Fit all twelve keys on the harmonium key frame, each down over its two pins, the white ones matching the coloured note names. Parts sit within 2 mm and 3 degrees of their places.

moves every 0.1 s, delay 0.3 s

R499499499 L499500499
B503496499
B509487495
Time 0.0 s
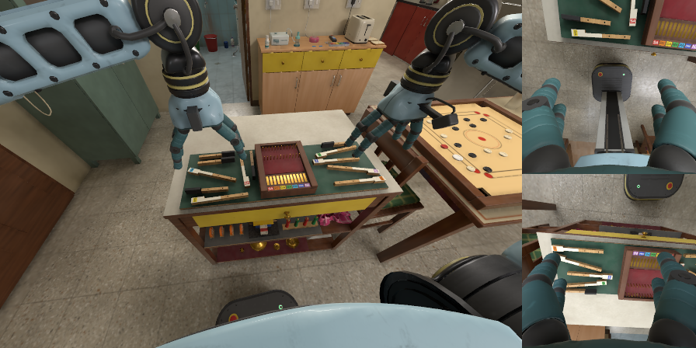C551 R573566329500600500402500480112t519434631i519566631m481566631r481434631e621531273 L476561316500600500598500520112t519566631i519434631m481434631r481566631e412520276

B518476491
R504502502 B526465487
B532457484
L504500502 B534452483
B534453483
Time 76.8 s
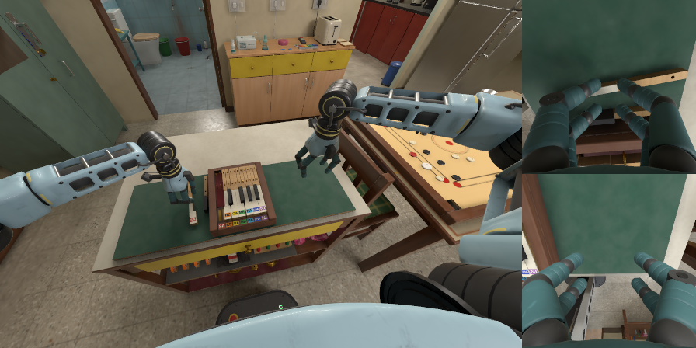C551 R545600339500600500598500521059t518462631i519538631m481538631r481462631e607537295 L439624329500600500507500600018t519517631i519483631m481483631r481517631e394554269

L501499495500558500500
L501500495500553500500
L501500496500545500500
L501500496500532500500
L501499497500519500500
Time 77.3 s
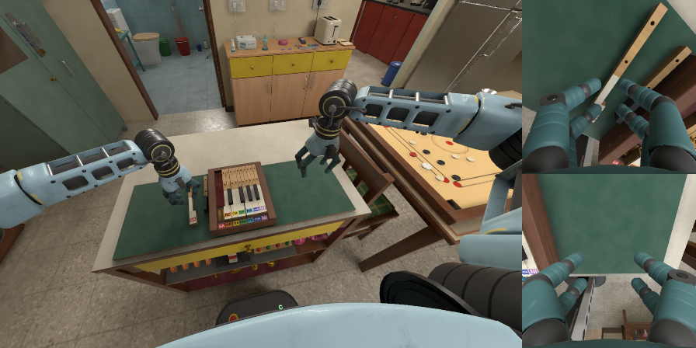C551 R545600339500600500598500521059t518462631i519538631m481538631r481462631e607537295 L440622328500600500578500562018t519517631i519483631m481483631r481517631e393554268

L500499498500509500500
hold
hold
hold
L501509499
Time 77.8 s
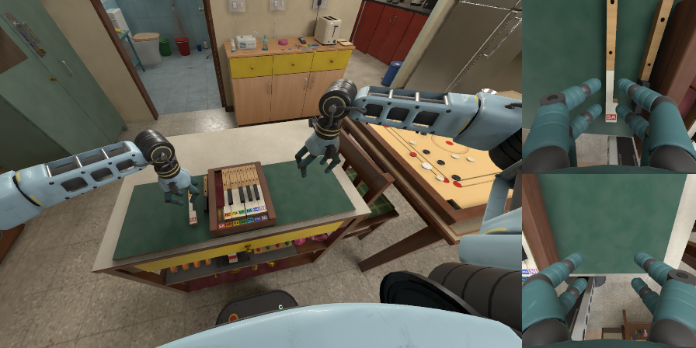C551 R545600339500600500598500521059t518462631i519538631m481538631r481462631e607537295 L440622327500600500596500529018t519517631i519483631m481483631r481517631e393554268

L501517499
L501523499
L500523500
L500519499
L501513499
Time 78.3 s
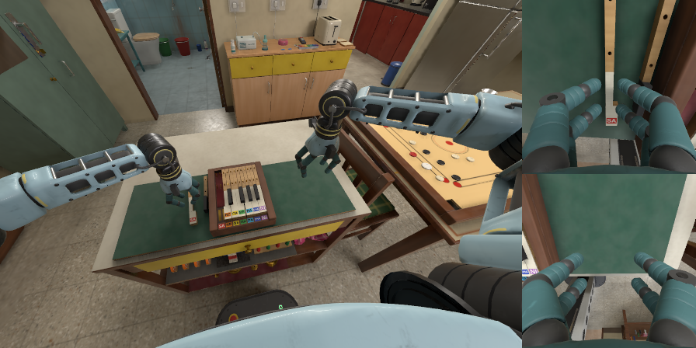C551 R545600339500600500598500521059t518462631i519538631m481538631r481462631e607537295 L440627327500600500596500529018t519517631i519483631m481483631r481517631e394556268

hold
L500503499
hold
Lt500495500i500505500m500505500r500496500
hold
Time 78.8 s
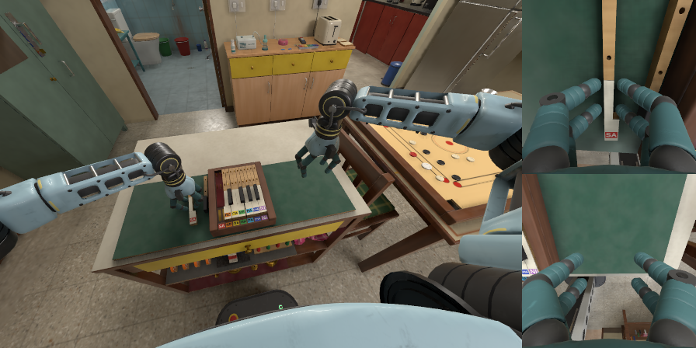C551 R545600339500600500598500521059t518462631i519538631m481538631r481462631e607537295 L441632327500600500596500529018t519517631i519483631m481483631r481517631e395558269

Lr500496500
Lt500495498i500507498m500507498r500493498
Lt500492496i500512495m500511495r500488495
Lt500493497i500510496m500510496r500490496
L500498499t500495498i500509496m500508497r500493497
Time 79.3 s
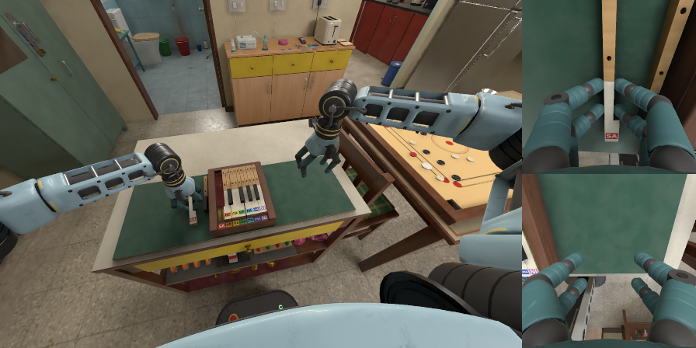C551 R545600339500600500598500521059t518462631i519538631m481538631r481462631e607537295 L440633327500600500596500529010t519513631i519487631m481487631r481513631e394558269

L500494499m500508497r500492497
L502487499t500495498i500509496
L510473499500501500500e501487503
L521461498500502500500e505481508
L537457497500503500500t500494498m500509496e513483515
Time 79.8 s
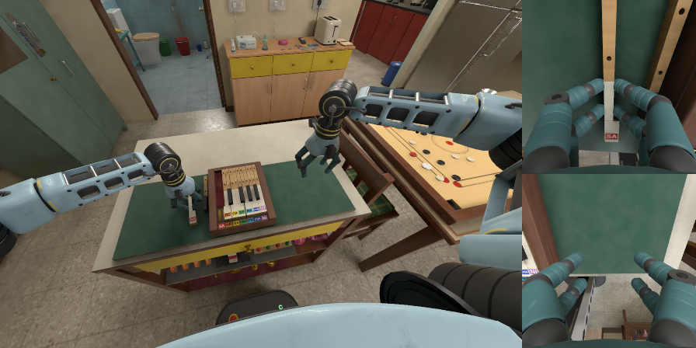C551 R545600339500600499598500521059t518462631i519538631m481538631r481462631e607537295 L441631327500600500596500529008t519512630i519488631m481488631r481512630e394557268

L551463497500505500500i500510496r500491497e523487523
L557475497500505500500
L554487497500505500500
L540495497500504500500
L525499497
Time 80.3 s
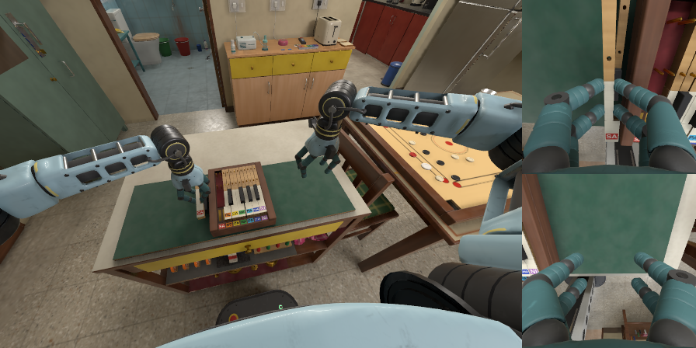C551 R545600339500600499598500521059t518462631i519538631m481538631r481462631e607537295 L456617327500600500597500524008t519512630i519488630m481488630r481512630e400551275

hold
L504500498t500495498i500509497m500508497r500492497
hold
L500499499
hold
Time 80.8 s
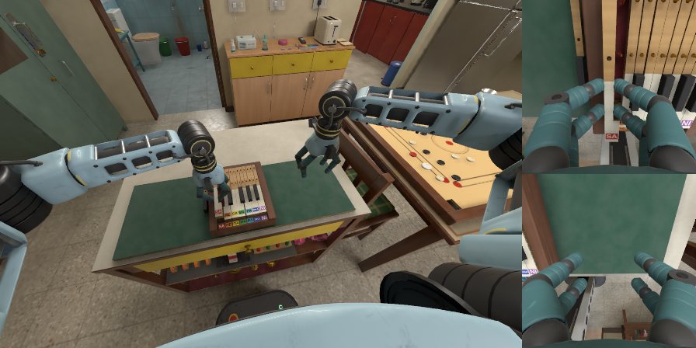C551 R545600339500600500598500521059t518462631i519538631m481538631r481462631e607537295 L467616326499600500598501521008t519512631i519488631m481488630r481512631e406551280

hold
L499500499i500508497m500507497r500493497
L499502499501501500500
L499504499
L499505499
L499505499500501500500
L499506499
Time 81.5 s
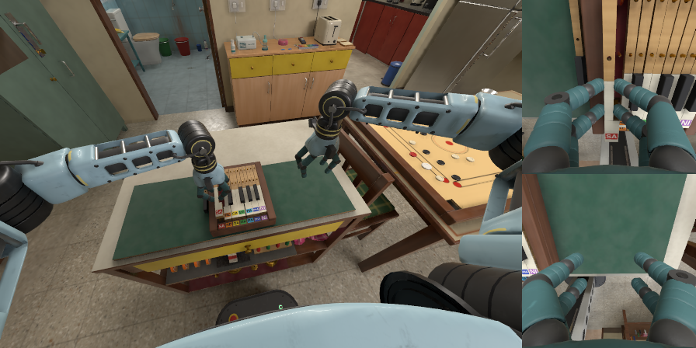C551 R545600339500600500598500521059t518462631i519538631m481538631r481462631e607537295 L467616326500600501598500521008t519512631i519488631m481488630r481512630e406552280

L499506498
L499506499
L500505499
L500504499i500509496m500508497r500492497
L500502499499499499500
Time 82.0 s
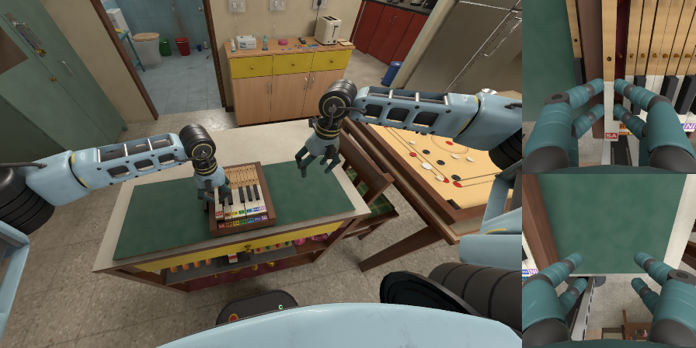C551 R545600339500600500598500521059t518462631i519538631m481538631r481462631e607537295 L467618326500600501598500519008t518512630i519488631m481488630r481512630e406553280

Lt500496499i500507497m500506498r500494498
Lt500499499i500502499m500502499r500498499
L500500499499500500500t500501500i500499500m500499500r500501500
Lt500503500i500497500m500497500r500503500
Lt500505500i500495500m500495500r500505500
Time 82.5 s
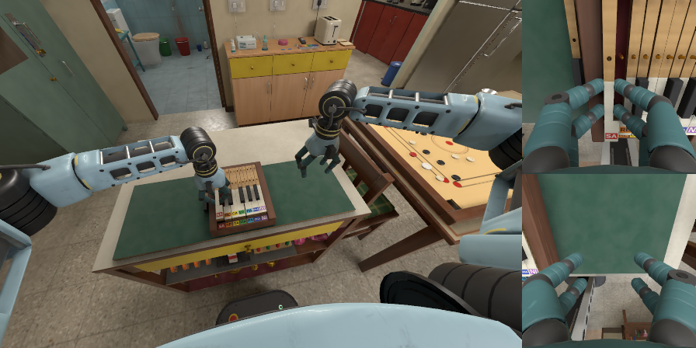C551 R545600339500600500598500521059t518462631i519538631m481538631r481462631e607537295 L467620326500600500598500520008t518512631i519488631m481488631r481512630e407553280

Lt500506500i500494500m500494500r500506500
Lm500496500
hold
Li500499500
L500499499
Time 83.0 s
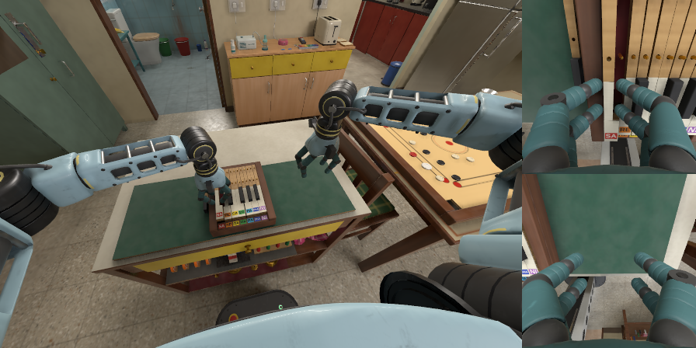C551 R545600339500600499598500521059t518462631i519538631m481538631r481462631e607537295 L467620326500600499598500520019t519517630i519482631m481482631r481517631e407553280

hold
L500498499
hold
L499499499
hold
hold
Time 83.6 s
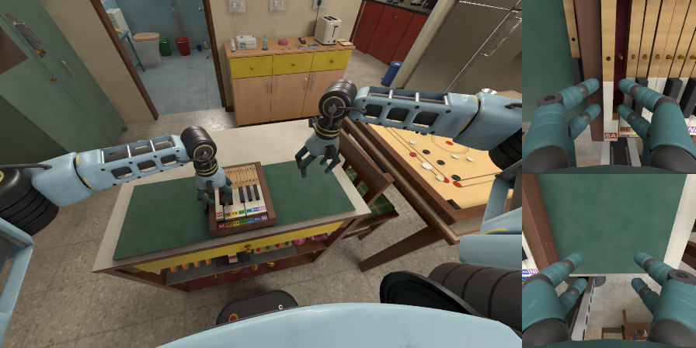C551 R545600339500600499598500521059t518462631i519538631m481538631r481462631e607537295 L467620326500600499598500520023t519519630i519481631m481481631r481519631e407553280

hold
L499495499
L499489501t500497499i500507498m500506498r500494498
L495484508t500498500i500502500m500502500r500498500
L490484516500500501500t500495499i500508498m500508498r500492498
L485491526500499502500t500500501i500499501m500499501r500501501
L482498531501499502500t500497499i500507498m500506498r500494498
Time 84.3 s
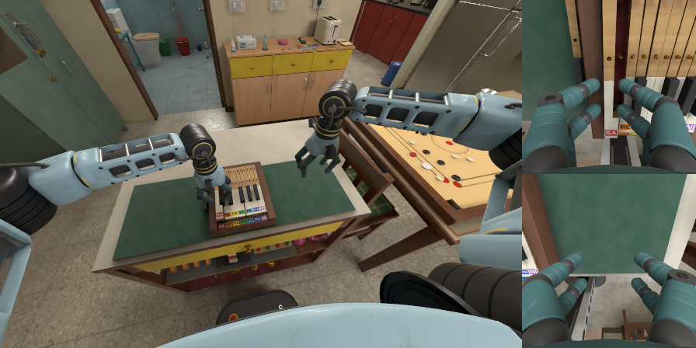C551 R545600339500600500598500521059t518462631i519538631m481538631r481462631e607537295 L466617327500600499598500520018t519517630i519484630m481484630r481516630e407552280

L484502527501499502500t500502501i500497501m500497501r500503501
L489503518m500497501
L493507509t500502501r500504502
L497512503
L499515500
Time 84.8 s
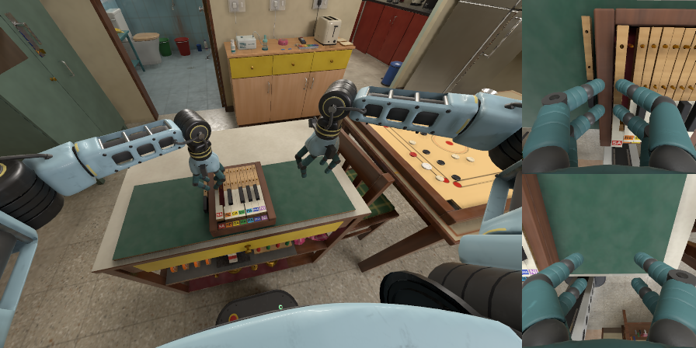C551 R545600339500600499598500521059t518462631i519538631m481538631r481462631e607537295 L461616337498600499598502521015t519516631i519485630m481485630r481515630e410552282

L498518499
L498519500t500501501
L498515500
L498511499t500502502
Lt500503502
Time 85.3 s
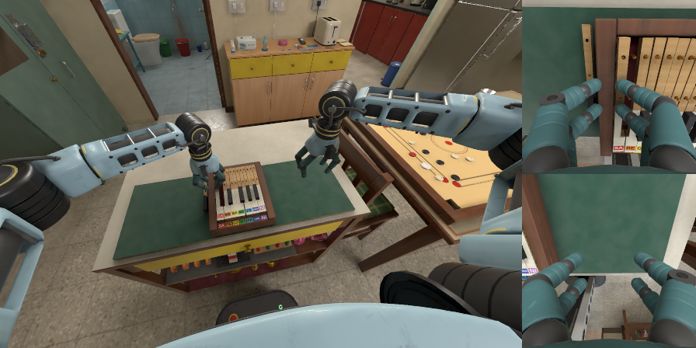C551 R545600340500600500598500521059t518462631i519538631m481538631r481462631e606537296 L460620339498600500598502521016t518515630i519483631m481483631r481516631e410554283

L497505499t500504502
L497500499t500505502r500503502
L496495500499498501500t500505502
L496490502500494501500t501505502
L493484508501483501500
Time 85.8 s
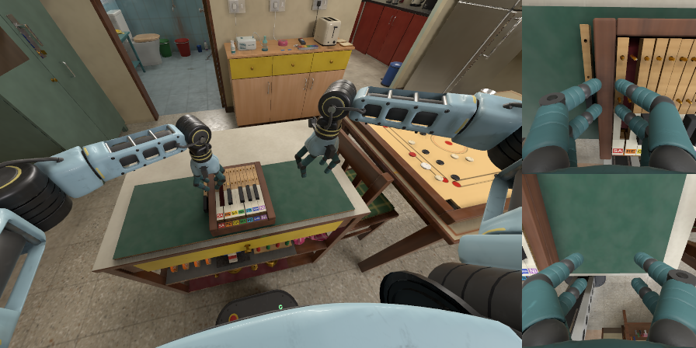C551 R545600340500600500598500521059t518462631i519538631m481538631r481462631e606537296 L460620340498600500598502521016t518515631i519483631m481483631r481516631e410554283

L489480514503472500500t500500499r500499499
L484486522504459500500t500498499
L480496528504450499500
L478509532504444498500
L476517533505442498500
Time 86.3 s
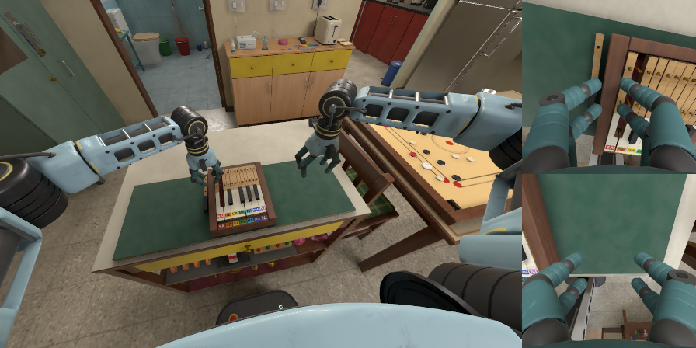C551 R545600339500600500598500521059t518462631i519538631m481538631r481462631e607537295 L456614344498600501588501547020t519519632i519483631m481483631r481518631e411551282

L477518533505441498500
L477513532505442497500
L479507529505447497500
L482503524504456497500
L487501517504469498500
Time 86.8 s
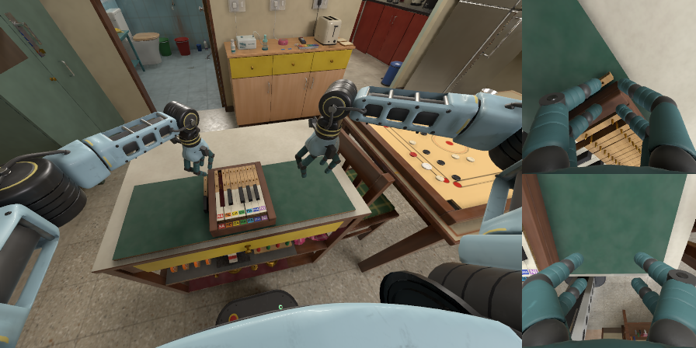C551 R545600339500600500598500521059t518462631i519538631m481538631r481462631e607537295 L447619358498600505524495597019t519518631i519483631m481483631r481517631e417555285

L492500510503481499500
hold
L498500501501496500500
hold
hold
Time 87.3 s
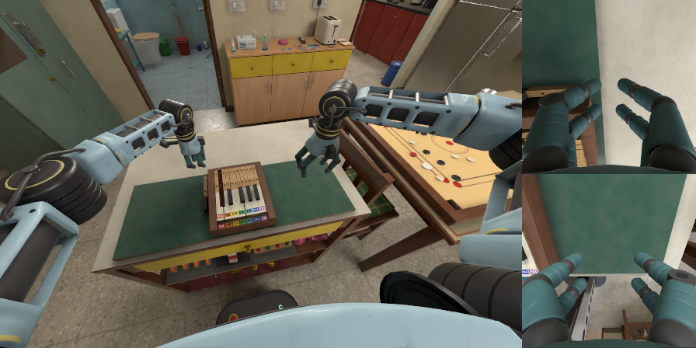C551 R545600339500600500598500521059t518462631i519538631m481538631r481462631e607537295 L442620365498600509480491598019t519518631i519483631m481483631r481517631e422556287

L500499498
hold
hold
hold
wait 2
L499500498
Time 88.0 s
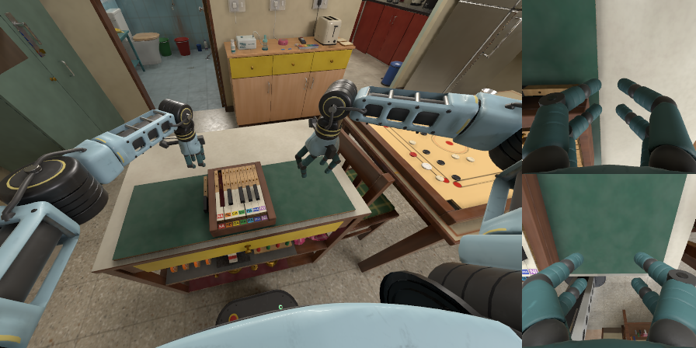C551 R545600339500600499598500521059t518462631i519538631m481538631r481462631e607537295 L442620365498600509479491597019t519518631i519483631m481483631r481517631e422556287

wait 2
L499510498
L499521497
L500530497
L500531498
L500524498500500500500
L499515498
L499508495499500500500
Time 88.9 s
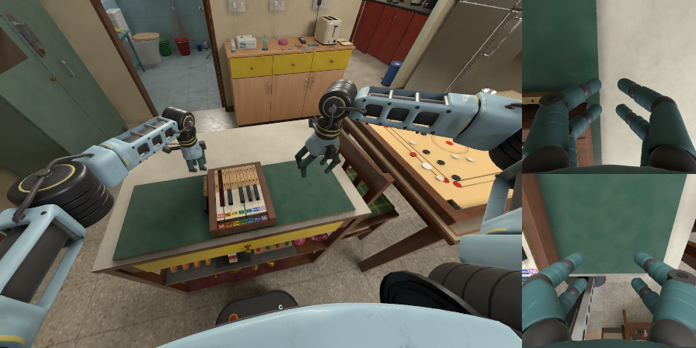C551 R545600339500600500598500521059t518462631i519538631m481538631r481462631e607537295 L442629365498600509479491597019t519518631i519483631m481483631r481517631e424560287

L498503492497500499500
L496501489495500499500
L494500488495500499500
L492501487495500499500
L492500488496500499500
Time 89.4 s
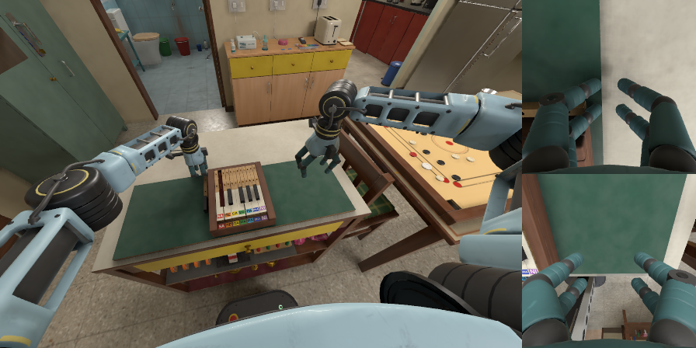C551 R545600339500600500598500521059t518462631i519538631m481538631r481462631e607537295 L442633364499600506479494598019t519518631i519483631m481483631r481517631e425562287

L496500494
L501499499500500499500
L508499502501500497500
L512499501502500494500
L511499495501500494500
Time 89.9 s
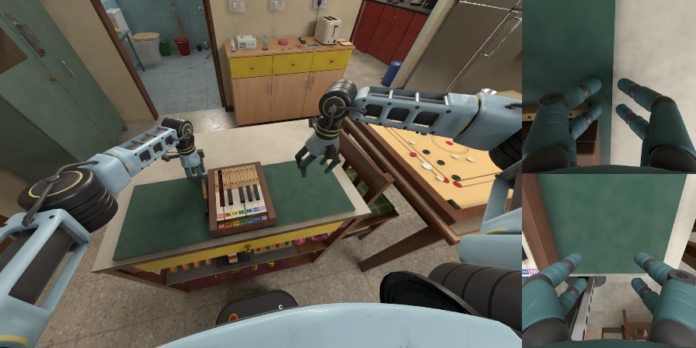C551 R545600339500600500598500521059t518462631i519538631m481538631r481462631e607537295 L440634361500600501479499598019t519518631i519483631m481483631r481517631e424562286

L507500488500500496500
L504500480
L503500474t500499500i500499501
L502500475499500501500
L501500477498500503500
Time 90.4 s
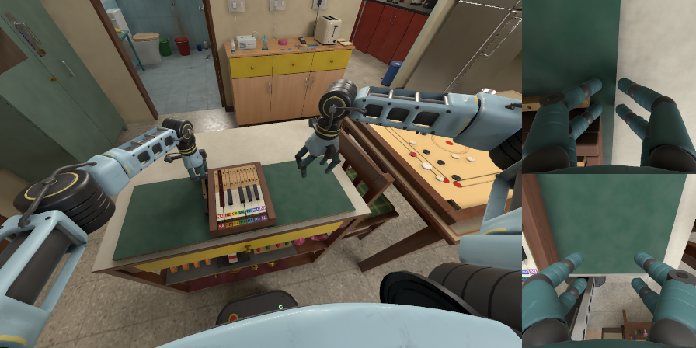C551 R545600339500600499598500521059t518462631i519538631m481538631r481462631e607537295 L444633358506600502479499598018t519518631i519484630m481483631r481517631e420562285

R500499498 L500501471497500508500t500489497
L499500463496500512500t500482496e487491495
L497499455496499510500t501474494
L496499450t501484497i500505498m500505499r500495499
L495499454t500501497i500519492m500519493r500481493
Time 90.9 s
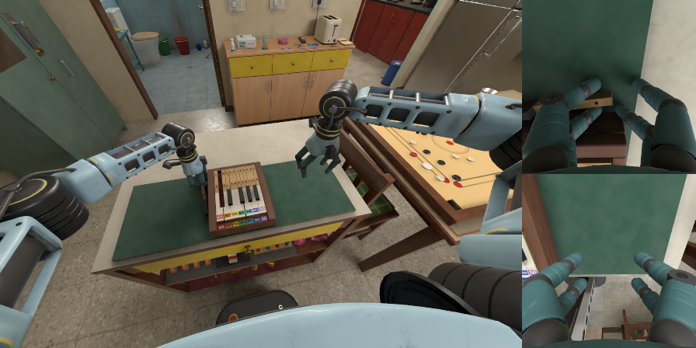C552 R545600339500600499598500520059t518462631i519538631m481538631r481462631e607537293 L444633348498600501480498598039t518538634i519483631m481483631r481517631e411560280

L496501459t500502501i500499500m500499500r500501500
L494501470i500495501
L492500481t500500501i500494502m500494502r500506502
L492499490t500497499i500503499m500503499r500496499
Lt500499499i500504499m500503499r500496499
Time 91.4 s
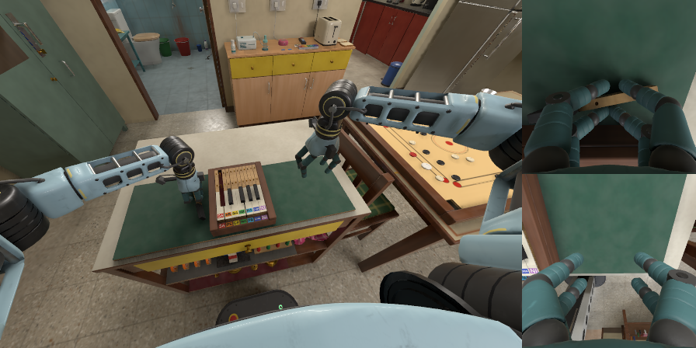C551 R545600339500600499598500521059t518462631i519538631m481538631r481462631e607537295 L443633332493600499479499598014t519518630i519488629m481489629r481512629e400558274

L499497498t500499500i500502500m500501500r500498500
L502495500
L502490499500502500500
L502485498500507500500t500500501i500494502m500494502r500506502
L501475495499517499500
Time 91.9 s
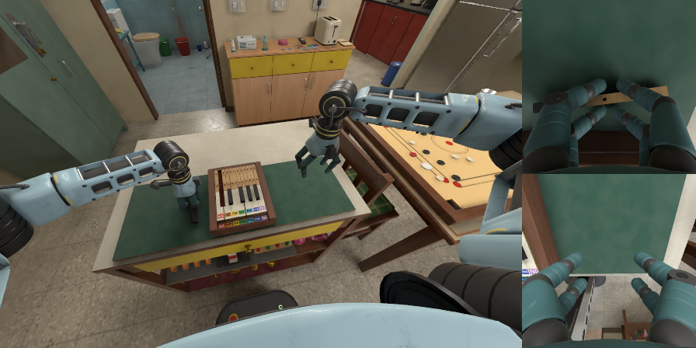C551 R545600339500600500598500521059t518462631i519538631m481538631r481462631e607537295 L441633329494600499479500598012t519517630i519489630m481489629r481511629e398558272

L502467492499528499500i500495501r500505501
L502469488498541498500
L503477486498550497500
L502488484497556497500
L502495484498558497500
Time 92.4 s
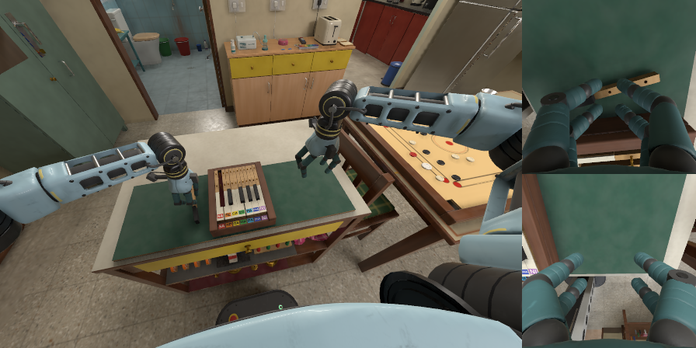C551 R545600339500600499598500521059t518462631i519538631m481538631r481462631e607537295 L442623327494600500508501600018t519517631i519483631m481483631r481517631e396554271

L502499484498559497500
L503500484499558497500e492496491
L503500485499553498500
L503499487500545498500
L502500491500531499500
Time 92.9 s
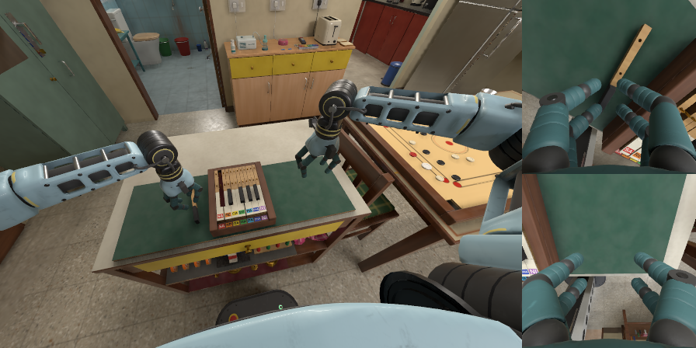C551 R545600339500600499598500521059t518462631i519538631m481538631r481462631e607537295 L443620321498600500579502562018t519517631i519483631m481483631r481517631e392552267

L501499494500519499500
hold
L500499498500504500500
hold
L500500499
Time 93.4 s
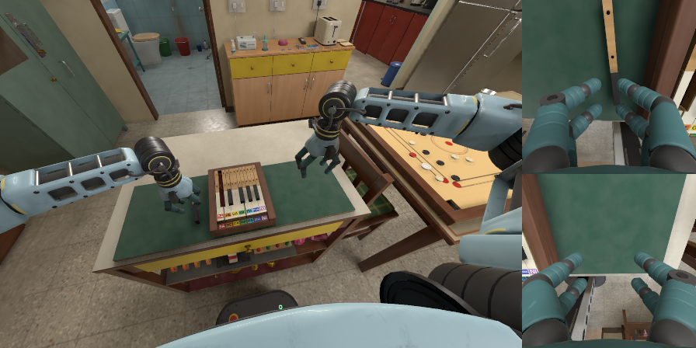C551 R545600339500600499598500521059t518462631i519538631m481538631r481462631e607537295 L444620318500600500598500522018t519517631i519483631m481483631r481517631e390552265

hold
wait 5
L500500500500497500500
L500500501500492500500
L499501503500480500500
L499502505500468500500
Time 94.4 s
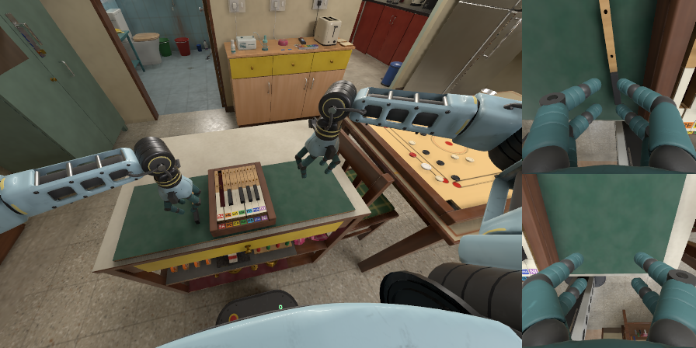C551 R545600339500600500598500521059t518462631i519538631m481538631r481462631e607537295 L444620318500600500598500521018t519517631i519483631m481483631r481517631e390552265

L498503508500454500500
L498503509501445500500
L498502510501440500500
L498500510501438500500e505500506
L498499510500437500500
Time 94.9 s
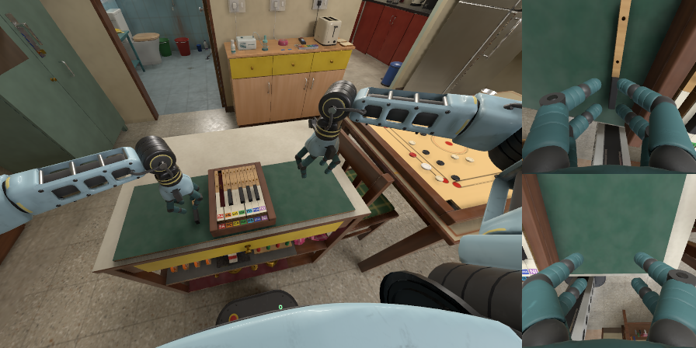C551 R545600339500600500598500521059t518462631i519538631m481538631r481462631e607537295 L444621320500600500582500558018t519517631i519483631m481483631r481517631e392553266

L499499510500438500500
L499500510500442500500
L499500508500450500500
L499499506500464500500
L499499503501478500500
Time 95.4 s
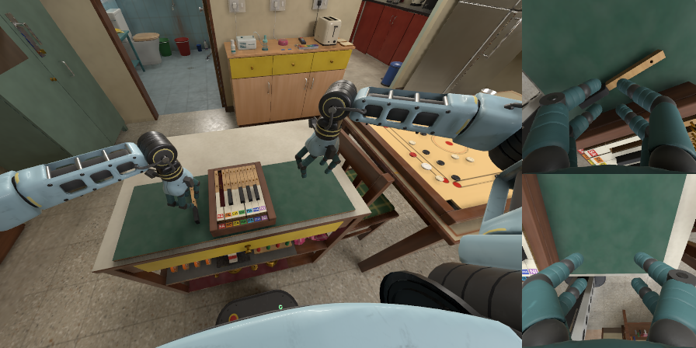C551 R545600339500600500598500521059t518462631i519538631m481538631r481462631e607537295 L443621325500600500506500600018t519517631i519483631m481483631r481517631e393554268

L499499501501489500500
hold
hold
L500500499
hold
